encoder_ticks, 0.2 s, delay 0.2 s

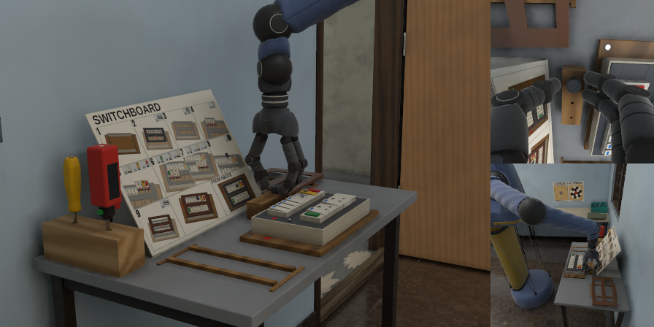R joints 81 44 -111 88 -63 -5 -42, 774 -354 63, -1 1 -100, -100 9 1, 34, tips 0 -29 176, 15 27 178, -15 27 178. Torso joints 815. Camera 136 995 467, 46 -86 -23, -88 -47 -2
2971,2554,789,3047,1332,1989,1574,34,0,-29,176,15,27,178,-15,27,178,815

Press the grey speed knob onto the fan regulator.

2971,2554,789,3047,1332,1989,1574,24,0,-24,176,15,21,178,-15,22,178,815
